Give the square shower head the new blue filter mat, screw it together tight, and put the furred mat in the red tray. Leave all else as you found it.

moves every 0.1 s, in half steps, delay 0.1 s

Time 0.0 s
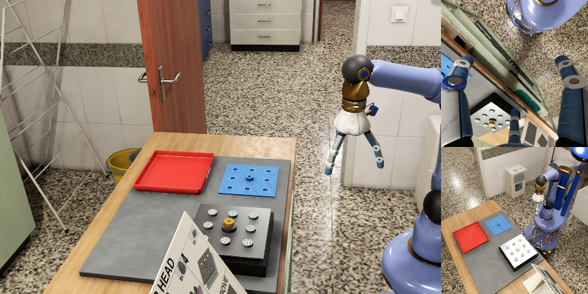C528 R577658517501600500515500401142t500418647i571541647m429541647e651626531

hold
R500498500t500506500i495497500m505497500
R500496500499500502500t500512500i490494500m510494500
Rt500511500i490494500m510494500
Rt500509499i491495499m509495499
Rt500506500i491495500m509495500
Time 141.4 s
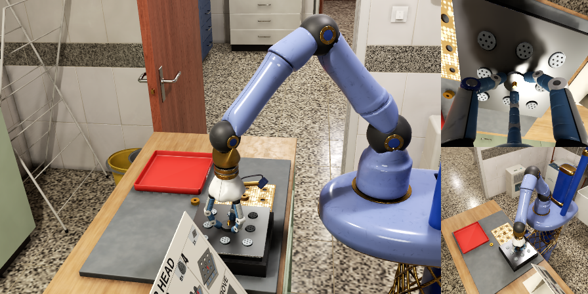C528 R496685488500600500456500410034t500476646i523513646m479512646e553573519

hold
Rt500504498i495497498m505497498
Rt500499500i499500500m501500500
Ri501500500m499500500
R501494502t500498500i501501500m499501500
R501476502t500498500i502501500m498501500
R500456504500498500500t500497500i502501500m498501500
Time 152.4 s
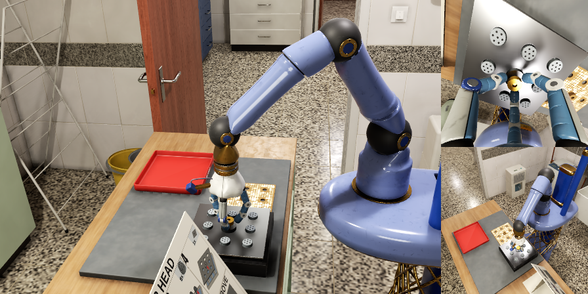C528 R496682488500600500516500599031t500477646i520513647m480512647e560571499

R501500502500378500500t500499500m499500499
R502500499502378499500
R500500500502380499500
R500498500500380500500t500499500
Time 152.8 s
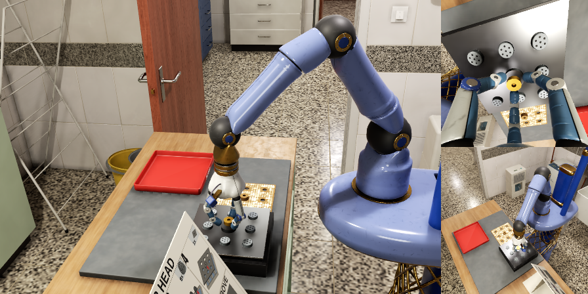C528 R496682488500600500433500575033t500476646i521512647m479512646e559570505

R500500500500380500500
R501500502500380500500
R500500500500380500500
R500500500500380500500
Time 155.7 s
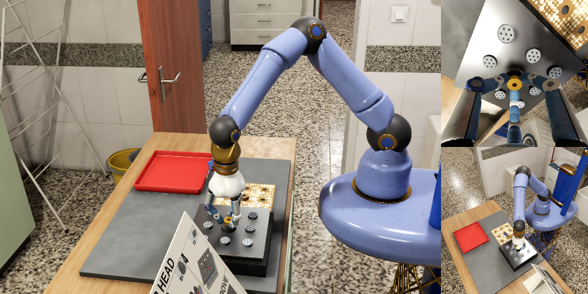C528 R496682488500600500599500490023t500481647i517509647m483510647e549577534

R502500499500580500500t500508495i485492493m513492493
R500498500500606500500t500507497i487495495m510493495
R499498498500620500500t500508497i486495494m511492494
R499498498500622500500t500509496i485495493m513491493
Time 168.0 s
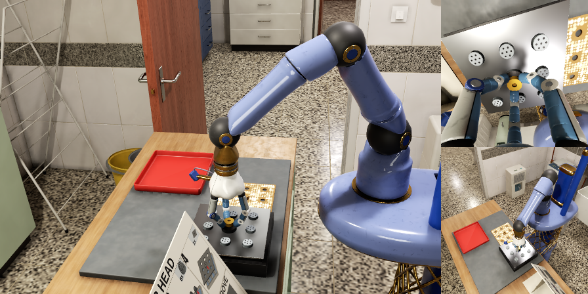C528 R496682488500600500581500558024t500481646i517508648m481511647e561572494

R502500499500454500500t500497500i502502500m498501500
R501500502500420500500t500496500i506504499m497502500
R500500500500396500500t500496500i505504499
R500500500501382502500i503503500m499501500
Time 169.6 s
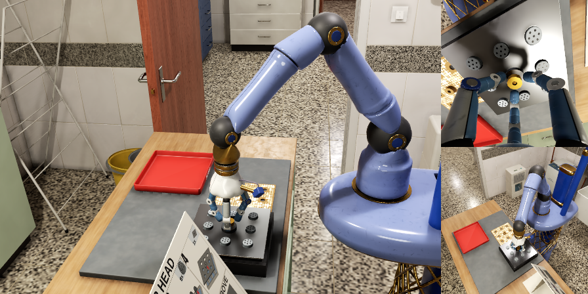C528 R496682488500600500415500447035t500475647i522513647m478513647e556571513

R500500500500378500500
R500498500501378502500
R500498500501380502500
R500500500502380499500
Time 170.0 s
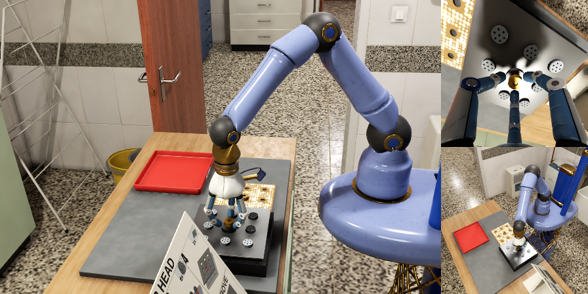C528 R496682488499600500488500401035t500475647i522513647m478513647e554572520

R500502500502378499500
R500500500500378500500
R500500500500378500500
R501500502501378502500
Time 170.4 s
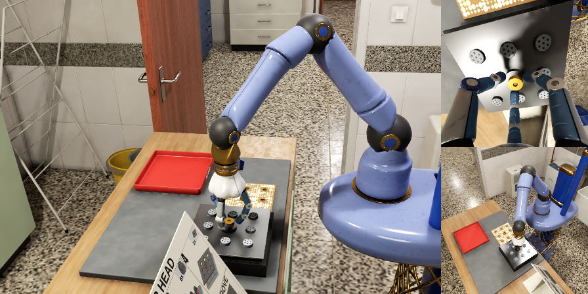C528 R496682488500600500569500428035t500475647i522513647m478513647e551574526

R500500500501380502500
R502498499500406500500
R500500500500452500500
R500500500500486500500
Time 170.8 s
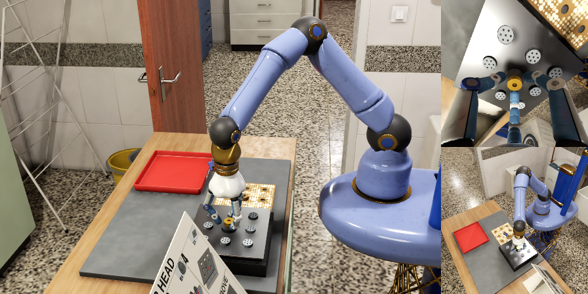C528 R496682488500600500600500494035t500475647i522513647m478513647e549577533

hold
hold
R501500502500504500500t500506500i495497500m505497500
R500500500500508500500
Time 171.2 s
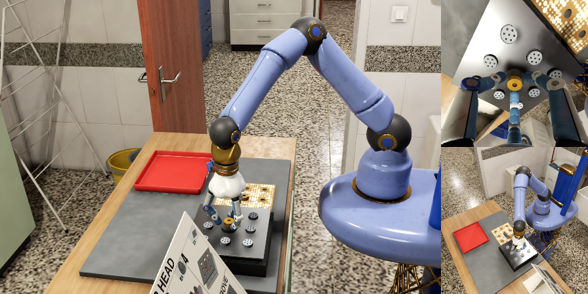C528 R496682488500600500600500496035t500475647i522513647m478513647e549577533

R500500500t500506500i495497500m505497500
Rt500506499i494497499m505497499
R501500502500504500500t500506499i495497499m501499499
R501500502500510500500t500501499i499499499m502499499
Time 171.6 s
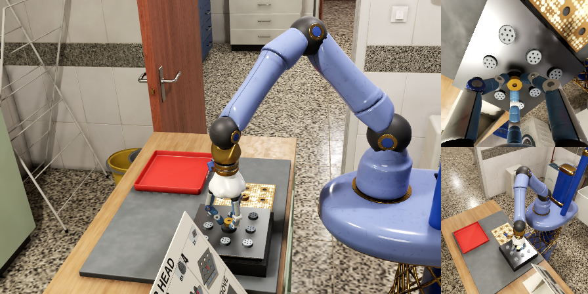C528 R496682488500600500600500493023t500482647i516510647m482511647e549577533

R500500500500526500500t500504498i494497497m508495496
R500500500500548500500t500508496i490494495m514492494
R500500500500580500500i490495495m512492494
R500498500498608501500
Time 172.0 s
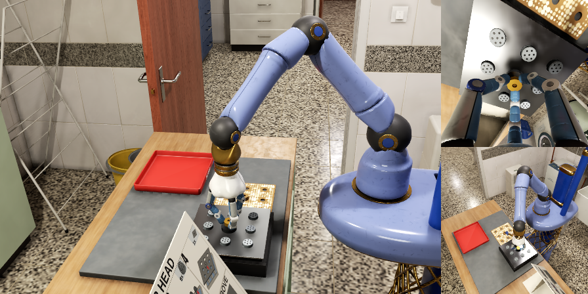C528 R496682488500600500594500467021t500483646i516508646m483511647e550576531

R500498500498618501500t500508497i488496495m511491494
R498498501499622498500t500509496i486496494m513489493
R498498501499622498500t500510495i485495493m514489492
R498498501500622500500
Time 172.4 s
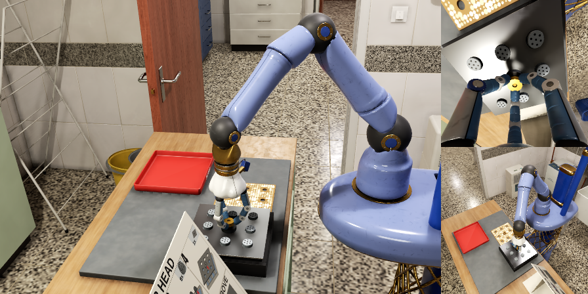C528 R496682488500600500536500407020t500483646i516508646m484511647e552573525

R497498499500622500500
R497498499500622500500
R498498501500622500500
R498498501498622501500i484496493m513488493
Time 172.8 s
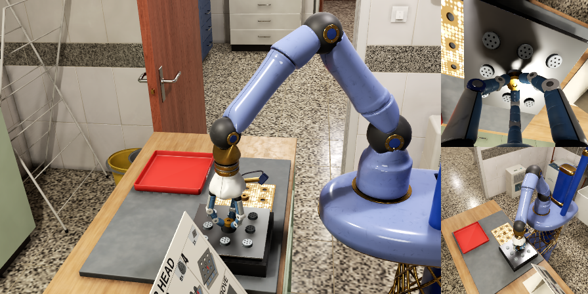C528 R496682488500600500451500413020t500483646i516508646m484511647e554572518

R496498502498622501500
R497498503500622500500
R497498503500622500500
R499498503500622500500
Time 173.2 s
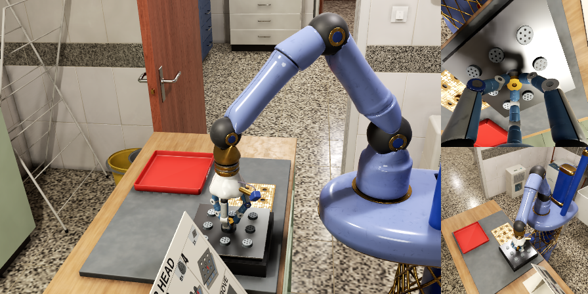C528 R496682488500600500401500484020t500482646i516507646m484510647e556571512

R499498503499622498500i484497492m513490492
R499498503499624498500
R500498504500622500500
R502498504500622500500
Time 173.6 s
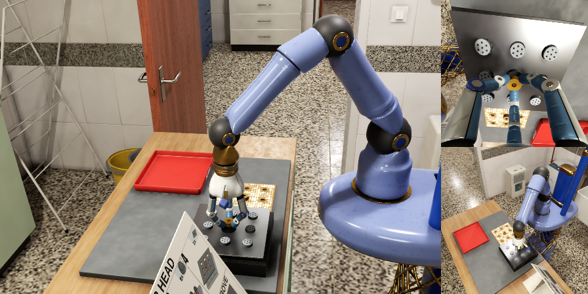C528 R496682488501600500425501567020t500482646i515508646m483509647e558570507

R502498504500622500500
R501498502500622500500i485497493
R503498501500622500500
R503498501500622500500
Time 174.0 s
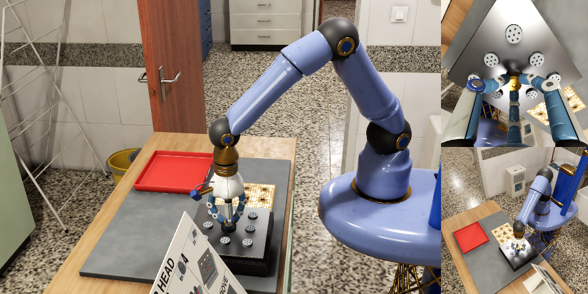C528 R496683488500600500505500600020t500483646i515508646m483509647e559571501

R503498501500622500500
R503498501500614500500
R502498499500574500500
hold
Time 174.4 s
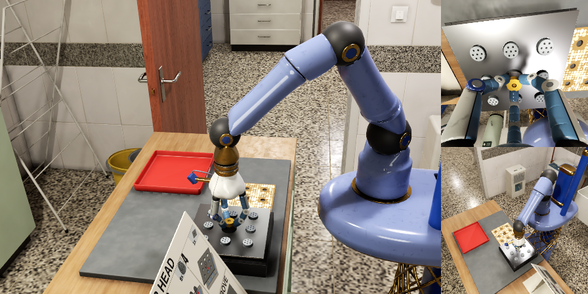C528 R496683488500600500577500564020t500483646i514509646m482509647e561571495

R500498500500504500500
Rt500509496i488497494m513491493
Rt500505498i493499497m508494496
R502498499500502500500t500502499i498499499m503498499
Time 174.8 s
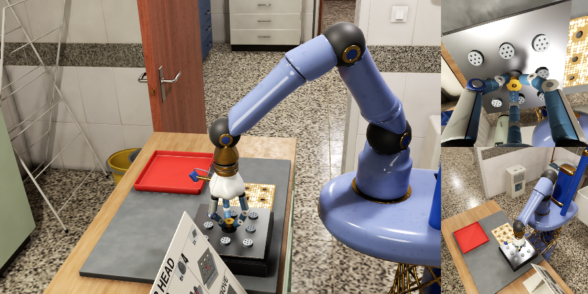C528 R496683488500600500580500560020t500483646i514509646m482509647e561572494

R502498499500506500500t500499500i501500500m499500500
Rt500499500m499500500
R500500500500496500500t500498500i501501500m498501500
R500500500500468500500t500498500i501502500m498501500
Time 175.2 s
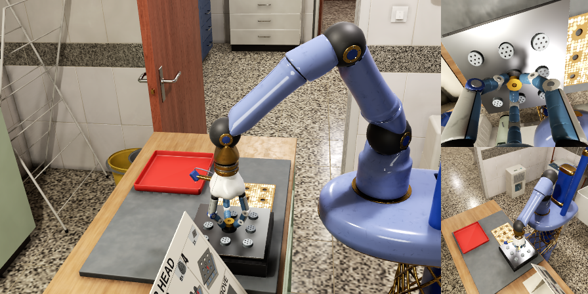C528 R496682488500600500582500558024t500481647i517509647m481510647e561572494

R500500500500436500500t500495500i504503500m496502500
R501498502501408502500i504503500m498502500
R501498502501390502500
R500500500500380500500i502501500m500501499
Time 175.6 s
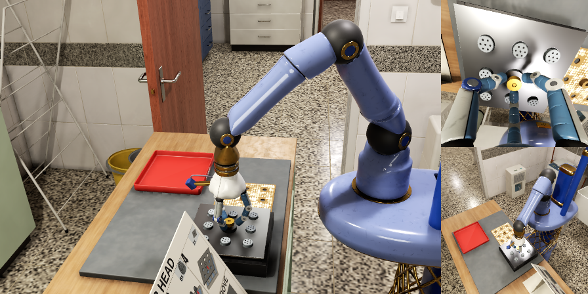C528 R496682488500600500542500591032t500476647i520512647m478512647e561571497

R500500500500378500500t500499500
R500500500500378500500
R501498502500378500500
R500500500500378500500
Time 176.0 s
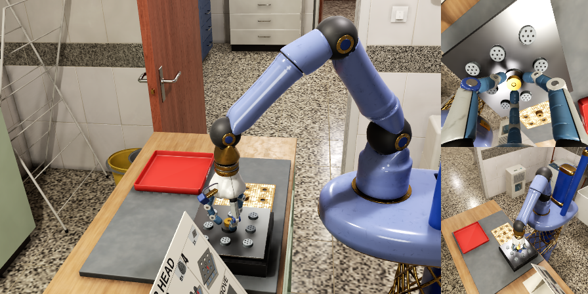C528 R496683488500600500456500590034t500475647i521513647m478513646e559570503

R500500500501378502500
R500500500501378502500
R500498500502380499500
R500500500502380499500
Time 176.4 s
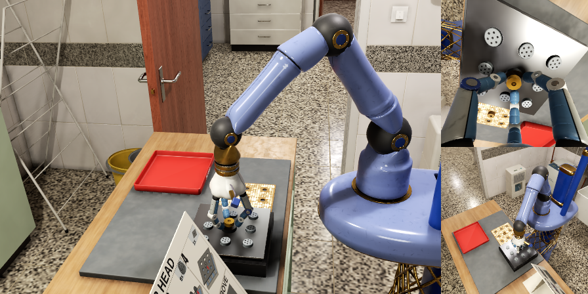C528 R496682488500600500403500522034t500475647i521513647m478513646e558570508

R500500500500378500500
R501500502500378500500
R501500502500378500500e489506533
R500500500502378499500
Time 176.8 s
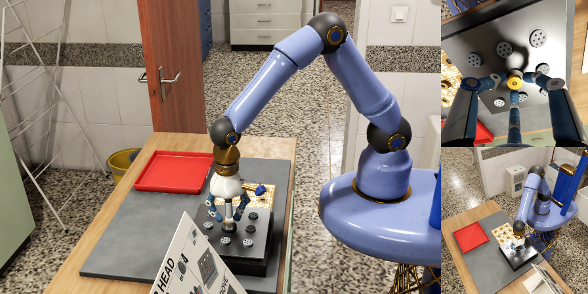C528 R496682488500600500421500438034t500475647i521513647m478513646e556571514

R500500500501380502500
R500500500501378502500
R500500500500378500500
R500500500502380499500
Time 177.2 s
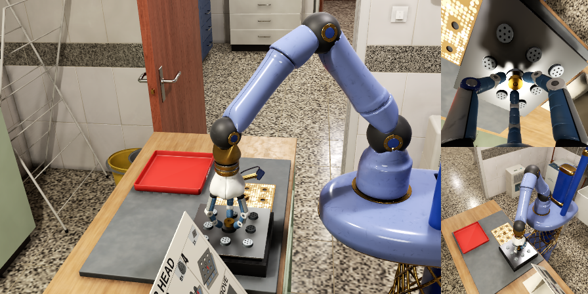C528 R496682488500600500498500400034t500475647i521513647m478513646e554572520

R500500500502378499500
R500500500500378500500
R501500502500378500500
R501500502500378500500
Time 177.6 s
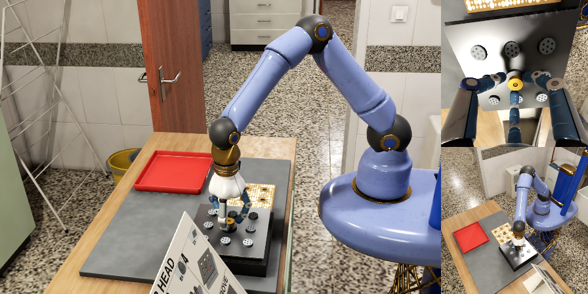C528 R496683488500600500576500435034t500475647i521513647m478513646e551574527

R500500500501386502500
R500500500500428500500
R500498500500472500500
hold
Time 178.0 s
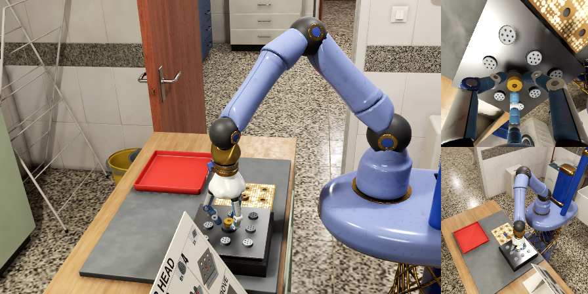C528 R496682488500600500600500496034t500475647i521513647m478513646e549577533

hold
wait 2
R502502499
hold
hold
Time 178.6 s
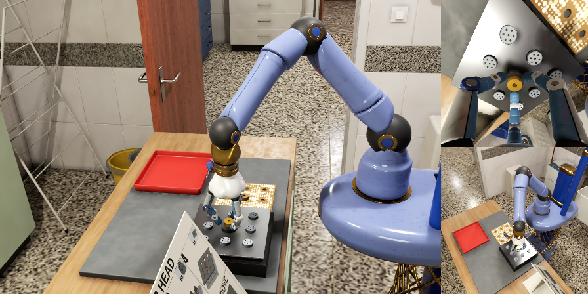C528 R496683488500600500600500496034t500475647i521513647m478513646e549577533

hold
R500500500500502500500t500505500i496497500m504498500
R500498500500506500500
Rt500505500i496497500m504498500
Rt500505500i495497500m504498500
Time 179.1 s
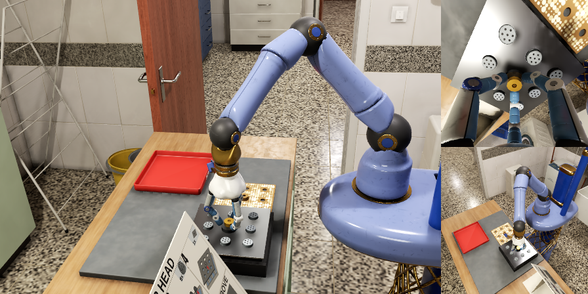C528 R496683488500600500600500494028t500479647i519511647m480512646e549577533

R500500500500504500500t500505500i495498500m504498500
R498500501500510500500t500500499i495497500m499500500
R500500500498526501500t500505498i494497497m506496497
R500500500498548501500t500513494i484491490m516490491
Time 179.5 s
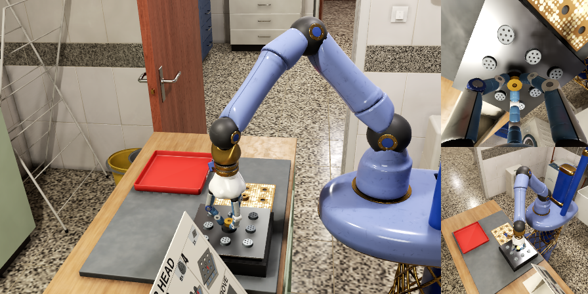C528 R496682488500600500599500490023t500482647i516509648m482511647e549577533

R500500500500580500500t500519491i476487484m524485485
R499498498500606500500t500520489i473487481m526483482
R499498498500620500500
R499498498499622498500t500518490i473489482
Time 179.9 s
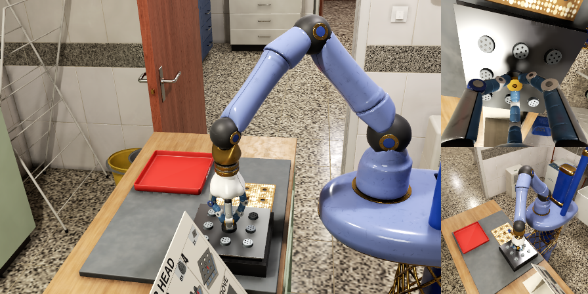C528 R496683488500600500580500440019t500484646i515506646m484511646e551575528

R500498500499622498500
R497498499500624500500
R497498499500622500500
R498496501498622501500
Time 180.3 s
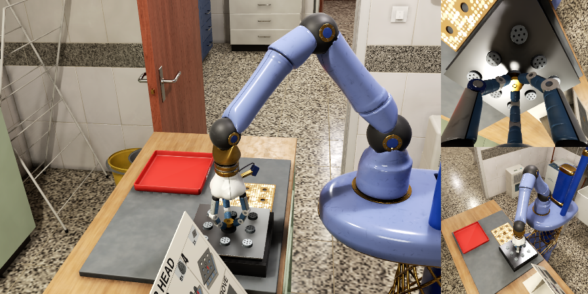C528 R496683488500600500504500400019t500484646i515506646m484511646e553572521

R496498502498622501500i472490482m524482483
R496498502500622500500
R496496502500622500500
R496498502500624500500i472491482
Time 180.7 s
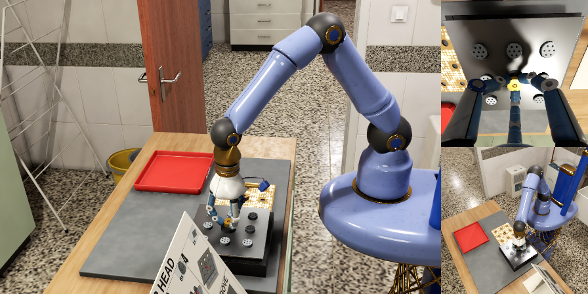C528 R496683488500600500425500434019t500484646i515506646m484511646e555571515

R497498503498622501500
R496498506498622501500
R498498505500622500500
R497498503500624500500i472492482m524483483
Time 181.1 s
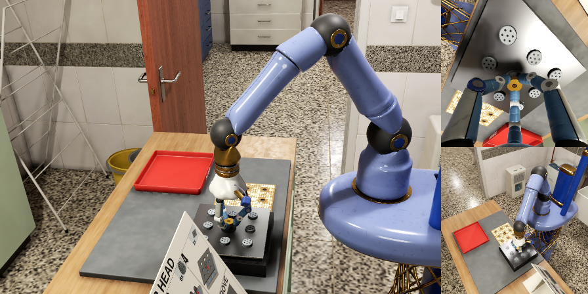C528 R496683488500600500401500516019t500484646i515507646m484510646e557570509

R498498505500622500500
R500496504498620501500
R500498504500610500500
R500498504500594500500i471494483m523481483
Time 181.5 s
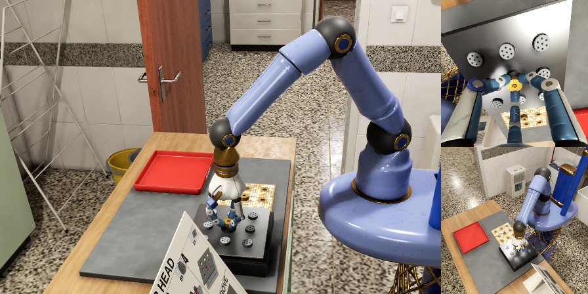C528 R496683488500600500450500587019t500484646i516506646m484511646e559571504

R500498504500578500500i469497482m521478483
R502496504500568500500
R502496504500556500500i469500483m520475483
R502498504500546500500m519474483
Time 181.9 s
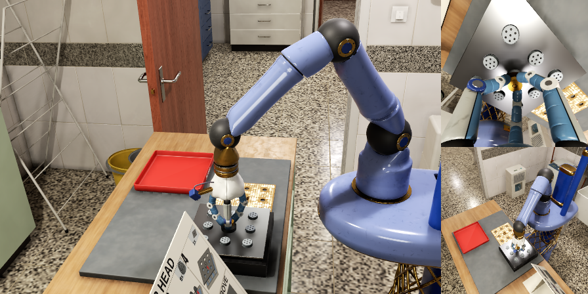C528 R496683488500600500507500600019t500484646i516503646m486514646e560571500

R502498504500528500500i468502483m518472483
Ri471504485
Rt500520489i477497486m518472482
Ri480493487m519472482
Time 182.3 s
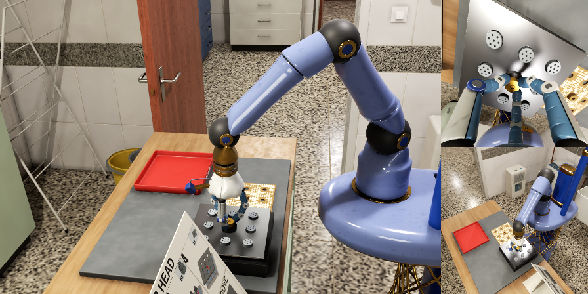C528 R495683489500600500529501596018t500483646i509511644m485514646e560571499

R505498498t500516492i485494491m518479486
Rt500505498i494498498m506493497
R505496498t500499500i500501500m499500500
Rt500499500i500501500m499500500
R505496498t500499500i500501499m498500500
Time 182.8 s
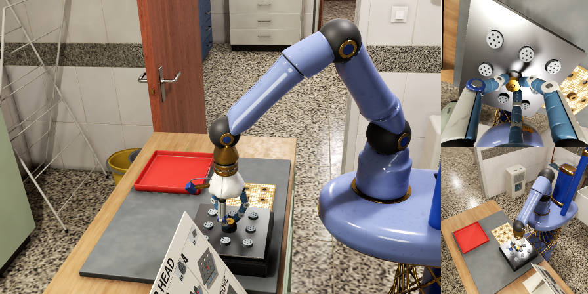C528 R495683488499600500529500596022t500481647i511511645m484516647e560571499

R504482498t500498500i500501499m498500500
R503468503500494500500t500494499i505503499m495501499
R506462519500470500500t500492500i510503500m492501500
R510464537502440499500i510502501m494499500
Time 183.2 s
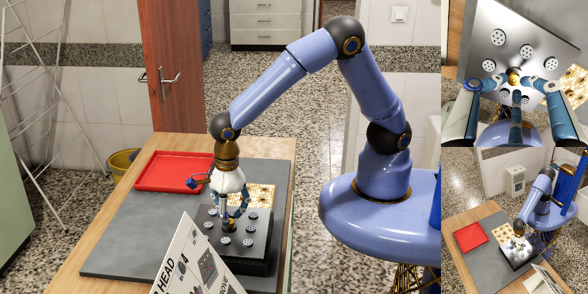C528 R496678488499600500525501597029t500477646i514513645m481516646e562570499

R512476552502416499500i508501501
R513490555502406499500i504500501m499498500
R514498557502404499500
R514500557502404499500
